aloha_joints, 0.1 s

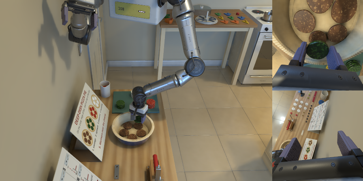R joints 63 -11 -22 95 16 -110 -18, 609 22 727, 64 31 -70, 69 -63 35, 94. L joints 24 30 -75 87 34 -67 55, 345 152 79, 0 0 -100, -10 -100 0, 53. Torso joints 748. Base. Camera 1296 525 1044, -74 -30 -60, -39 92 1
[0.427, 0.529, -1.314, 1.514, 0.598, -1.175, 0.960, 0.57, 1.108, -0.194, -0.375, 1.653, 0.276, -1.924, -0.312, 1.00, 0.748, 0.000, 0.000, 0.000]

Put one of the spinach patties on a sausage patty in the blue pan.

[0.413, 0.492, -1.316, 1.416, 0.589, -1.113, 0.931, 0.55, 1.108, -0.194, -0.375, 1.653, 0.276, -1.924, -0.312, 1.00, 0.748, 0.000, 0.000, 0.000]
